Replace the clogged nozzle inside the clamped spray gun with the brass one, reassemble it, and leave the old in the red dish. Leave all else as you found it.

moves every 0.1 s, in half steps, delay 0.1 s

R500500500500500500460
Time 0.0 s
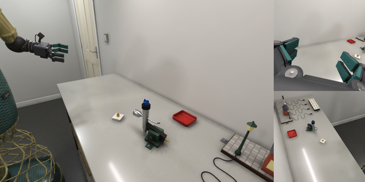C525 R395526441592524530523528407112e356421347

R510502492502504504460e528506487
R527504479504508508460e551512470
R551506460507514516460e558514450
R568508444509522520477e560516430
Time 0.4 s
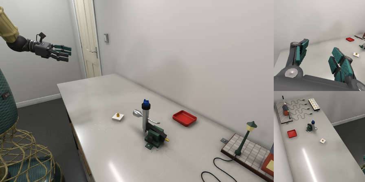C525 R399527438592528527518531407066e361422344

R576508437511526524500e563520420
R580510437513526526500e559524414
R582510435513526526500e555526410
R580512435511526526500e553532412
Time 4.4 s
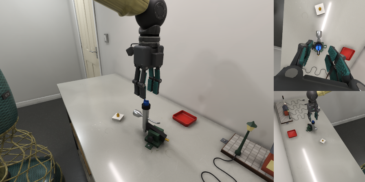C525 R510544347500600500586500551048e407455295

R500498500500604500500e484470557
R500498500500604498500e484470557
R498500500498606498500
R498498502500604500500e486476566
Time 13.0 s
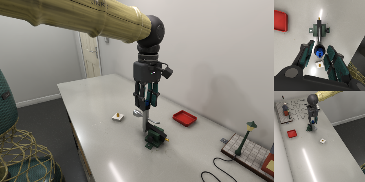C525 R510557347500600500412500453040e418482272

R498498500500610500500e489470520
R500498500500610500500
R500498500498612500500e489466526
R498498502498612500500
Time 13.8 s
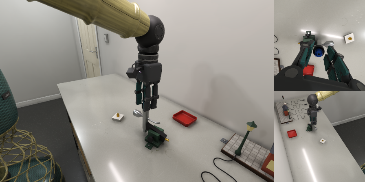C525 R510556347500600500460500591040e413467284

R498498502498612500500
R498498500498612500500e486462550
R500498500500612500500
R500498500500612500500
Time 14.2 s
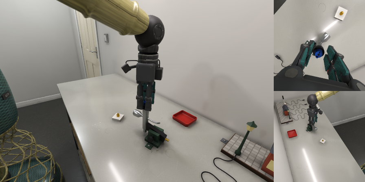C525 R510556347500600500540500591040e410459294

R500498500500612500500e484466561
R498500502498612500500
R498500500498612500500e486472568
R500498500498610500500
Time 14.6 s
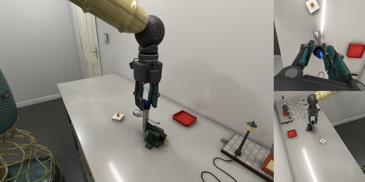C525 R510557347500600500595500531040e407451307

R500498500500610500500
R500498502500612498500e487480578
R498498502498612498500
R498498500498612500500e489490580
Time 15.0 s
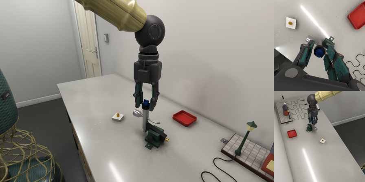C525 R510556347500600500587500452040e404447323

R500500500500612500500
R500500500500588500500
R500500500500542500500
hold
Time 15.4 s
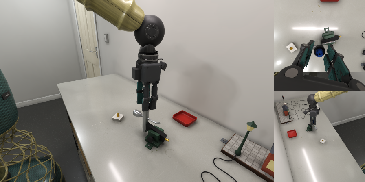C525 R510556347500600500529500404040e402445339

hold
R500500500500498500460
hold
hold
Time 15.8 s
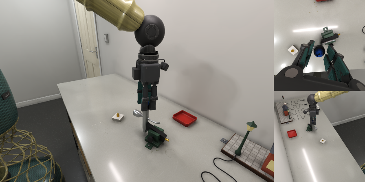C525 R510556347500600500525501403037e403445340

hold
hold
hold
R498498502500454500500e503500462
R498498502500408500500
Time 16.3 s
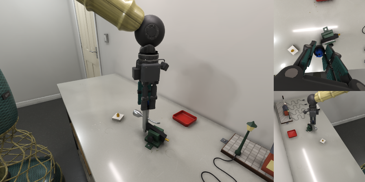C525 R510556347500600500525500403030e403445340

R498500502500390500500e509504416
R498500502500388500500
R498500502502388502500
R498500502502386502500e513520412
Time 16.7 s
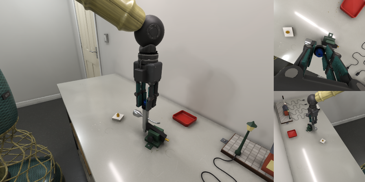C525 R510556347500600499583499445030e404446325

R498500502502386500500
R498500502502386502500e515530416
R498500502502386502500
R498500502502388502500
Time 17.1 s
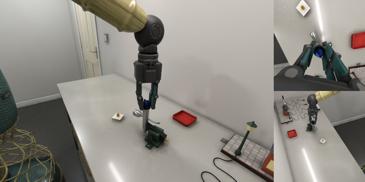C525 R510556347500600499597500525030e407451308

R498498502502388502500e516538431
R498498502502388502500
R498498502502388500500e516540441
R498498502500388500500
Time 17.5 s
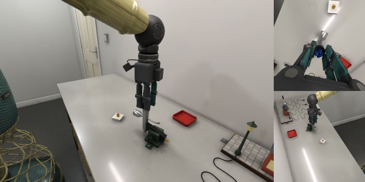C525 R510556347500600500546500589030e410458294

R498498502500388500500e516542451
R498498502500388500500
R498498502500388500500e515542458
R498498502500386500500
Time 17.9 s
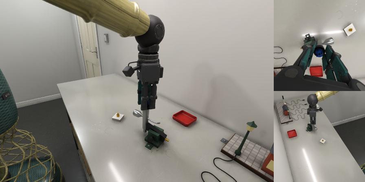C525 R510556346500600500466500594030e413466284

R498498502500388502500
R498498502500390502500e513540470
R498498502502390500500
R498498502502392500500
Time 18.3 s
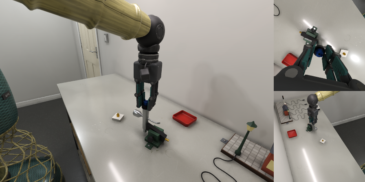C525 R510556346500600499407500538030e415475277

R498498502500392500500e511532478
R498498502500392500500
R498498502502394500500
R498498502500394500500e511532484
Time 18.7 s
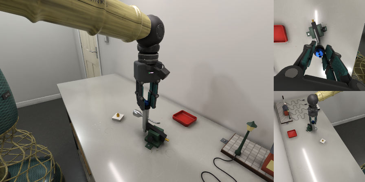C525 R510556346500600500408500460029e417481272

R498498502500394500500
R498498502500394502500
R498498502500392502500e508526488
R498498502500392500500
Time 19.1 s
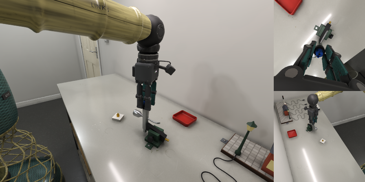C525 R510556346500600500463500407029e419487269

R498498502500392500500
R498498502500394500500e506524490
R498498502500414500510
R498498502500454500500
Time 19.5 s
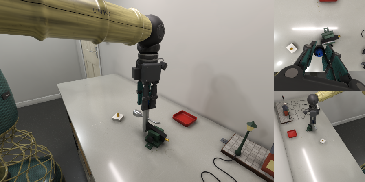C525 R510556346500600500541500409029e420492267

hold
hold
hold
hold
hold
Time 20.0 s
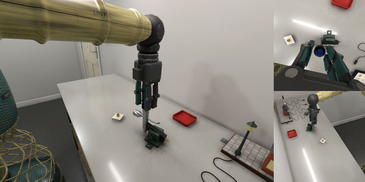C525 R510556346500600500558500419040e421493266

R500498502500544500500
R500500502500588500500e496486506
R498498502500606500500
R498500500500606500500
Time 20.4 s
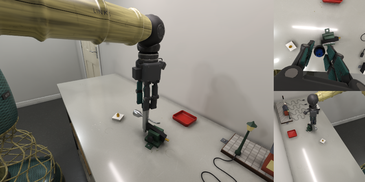C525 R510556346500600500530500405040e420492267

R500498500500606500500e494478510
R498498502500606500500
R500498502500606500500
R498498500500606500500e494476514
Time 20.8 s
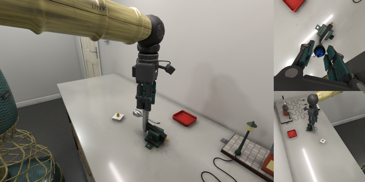C525 R510556346500600500453500411040e419487269

R498498500500606500500
R498500500500606500500e493474516
R500498502500606500500
R500498502500608500500e493470520
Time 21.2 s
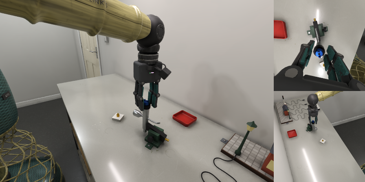C525 R510556346500600500405500470040e417481272

R500498502498608500500
R500498500498610500500e491468526
R498498502500610500500
R498498502500610500500
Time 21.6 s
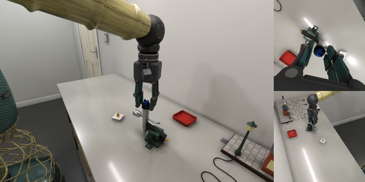C525 R510556347500600500413500549040e415474277

R498498502500610500500e487464534
R500498502500612500500
R500500500500612500500e487464538
R500498500498612500500
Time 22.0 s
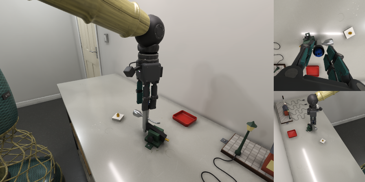C525 R510556347500600500476500597040e413466285

R498498500498612500500e486462548
R498498502500612500500
R498500500500612500500
R500498500500612500500e486464560
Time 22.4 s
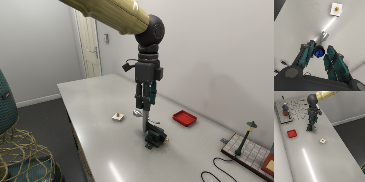C525 R510556347500600500556500583040e410458295

R500498502498610500500
R500498502498610500500e486470566
R500498502500612500500
R500498500500612498500
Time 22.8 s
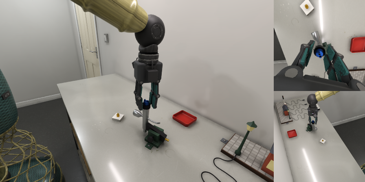C525 R510556347500600500599500515040e407451309

R498498500498612500500e485478578
R498500502498612500500
R500500502500610500500e489490578
R500500500500612500500
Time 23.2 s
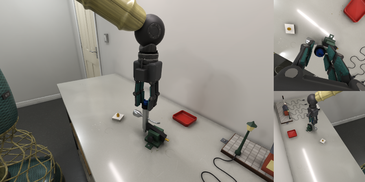C525 R510556347500600500578500437040e404446325

R500498500500592500500e492496566
R500498502498548498500
hold
R498502498500500500500
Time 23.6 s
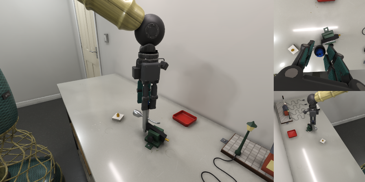C525 R510556347500600500526500403040e403445338

R498500500500498502460
hold
R500500502500500500500
R500500502
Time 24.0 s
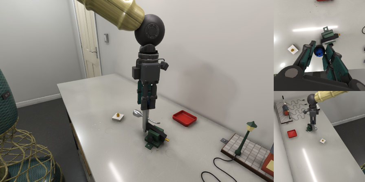C525 R510556347500600500526500403030e403445338

hold
hold
R500500502500454500500
R500500502500406500500e506504428
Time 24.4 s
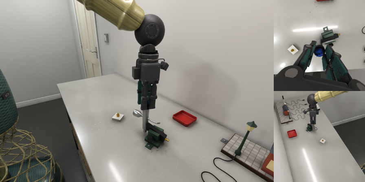C525 R510556347500600500529500404030e403445338

R498500500502388500500
R498500500502388500500e511512412
R498500502502388500500
R498500502502388502500e515522414
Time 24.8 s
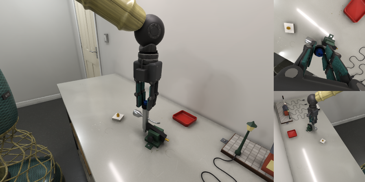C525 R510556347500600499590499456029e404446323

R498500502502388502500
R498500502502386502500e517530421
R498500502502386502500
R498500502502388502500e516538429
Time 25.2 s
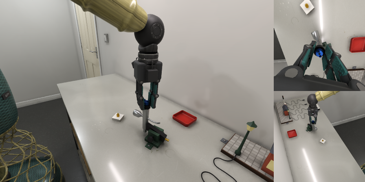C525 R510556347500600499593500536029e407451307

R498500502502386502500
R498500502500386502500e516542437
R498498502500388500500
R498498502502388500500
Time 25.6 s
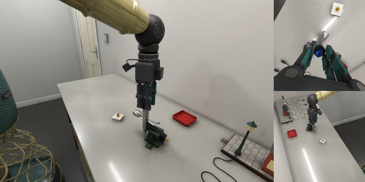C525 R510556347500600500536500593029e410459293

R498498502500388502500e516542451
R498498502500390502500
R498498502502388500500
R498498502502388500500e513542462
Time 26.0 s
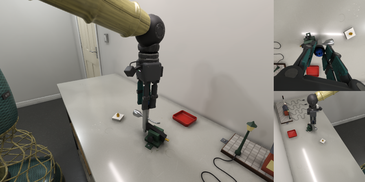C525 R510556346500600499456501590029e413467283

R498498502502388502500
R498498502502388502500e513540468
R498498502502390500500
R498498502502392500500e511534476
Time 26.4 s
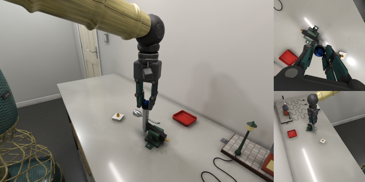C525 R510556346500600500404500527029e416475276

R498498502500394500500
R498498502500394500500e511534480
R498498502500392502500
R498498502500394502500
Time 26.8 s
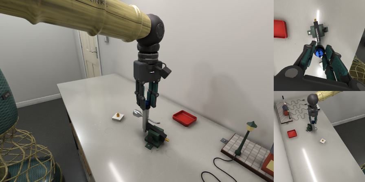C525 R510556346500600500413500451029e418482272

R498498502500394500500e508528486
R498498502500394500500
R498498502500392500500
R498496502500392500500e508526488
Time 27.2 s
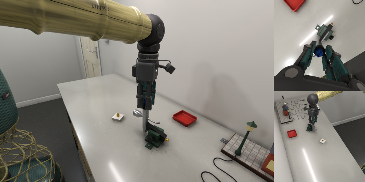C525 R510556346500600500474500403029e419488269

R498496502500394500500
R498498500500394500500
R500496502500414500500
R500492502500454500500e504510498
